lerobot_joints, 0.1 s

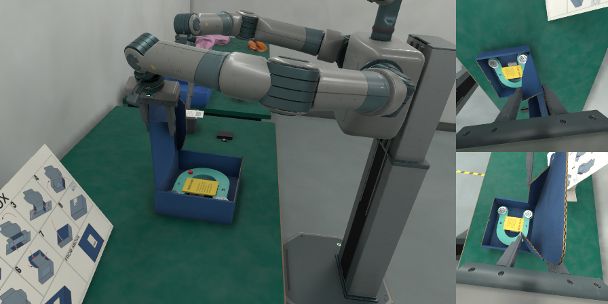R joints 97 10 -88 74 -74 72 156, 675 122 274, 2 42 -91, 100 -4 0, 54. L joints 108 48 -108 78 125 -79 113, 682 307 274, -1 -42 -91, 100 -4 0, 54. Torso joints 689. Base. Camera 435 1194 715, 5 -87 -48, -99 -10 8
{"right_j1.pos": 97.3, "right_j2.pos": 9.5, "right_j3.pos": -88.1, "right_j4.pos": 74.2, "right_j5.pos": -74.3, "right_j6.pos": 72.0, "right_j7.pos": 156.1, "right_grip.pos": 42, "left_j1.pos": 108.3, "left_j2.pos": 48.3, "left_j3.pos": -107.5, "left_j4.pos": 77.6, "left_j5.pos": 124.9, "left_j6.pos": -78.6, "left_j7.pos": 112.6, "left_grip.pos": 42, "t1.pos": 689.1, "forward.pos": 0.0, "left.pos": 0.0, "turn_left.pos": 0.0}

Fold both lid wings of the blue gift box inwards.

{"right_j1.pos": 97.3, "right_j2.pos": 9.7, "right_j3.pos": -88.2, "right_j4.pos": 74.7, "right_j5.pos": -74.4, "right_j6.pos": 71.9, "right_j7.pos": 156.5, "right_grip.pos": 42, "left_j1.pos": 108.3, "left_j2.pos": 48.6, "left_j3.pos": -107.5, "left_j4.pos": 77.8, "left_j5.pos": 124.9, "left_j6.pos": -78.7, "left_j7.pos": 112.7, "left_grip.pos": 42, "t1.pos": 689.2, "forward.pos": 0.2, "left.pos": 0.2, "turn_left.pos": 0.0}
